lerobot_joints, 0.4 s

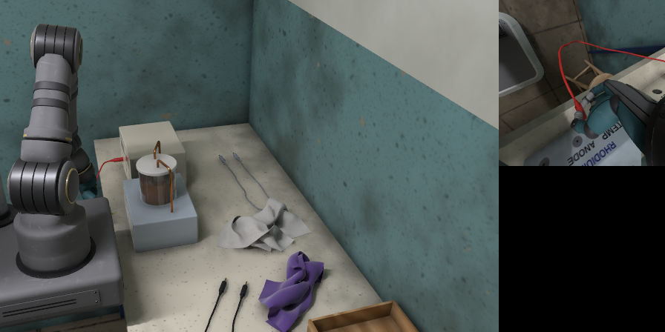R joints -69 33 15 127 -58 35 27, 165 268 28, 45 -61 -65, 0 73 -69, 2, tips 15 29 91, 16 49 92, 5 38 53. Torso joints 583. Base. Camera 137 -900 836, 29 82 -50, 95 -31 4
{"j1.pos": -69.4, "j2.pos": 33.5, "j3.pos": 14.9, "j4.pos": 126.9, "j5.pos": -58.2, "j6.pos": 35.3, "j7.pos": 27.4, "grip.pos": 2, "thumb_x.pos": 14.6, "thumb_y.pos": 28.6, "thumb_z.pos": 90.6, "index_x.pos": 15.6, "index_y.pos": 48.5, "index_z.pos": 91.6, "middle_x.pos": 5.5, "middle_y.pos": 37.8, "middle_z.pos": 52.9, "t1.pos": 582.9, "forward.pos": 0.0, "left.pos": 0.0, "turn_left.pos": 0.0}

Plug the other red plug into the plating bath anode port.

{"j1.pos": -68.8, "j2.pos": 33.1, "j3.pos": 14.9, "j4.pos": 127.4, "j5.pos": -58.0, "j6.pos": 34.8, "j7.pos": 26.9, "grip.pos": 0, "thumb_x.pos": 14.8, "thumb_y.pos": 33.1, "thumb_z.pos": 89.3, "index_x.pos": 16.3, "index_y.pos": 44.4, "index_z.pos": 89.5, "middle_x.pos": 5.5, "middle_y.pos": 37.9, "middle_z.pos": 52.9, "t1.pos": 582.9, "forward.pos": 0.1, "left.pos": 0.0, "turn_left.pos": 0.0}
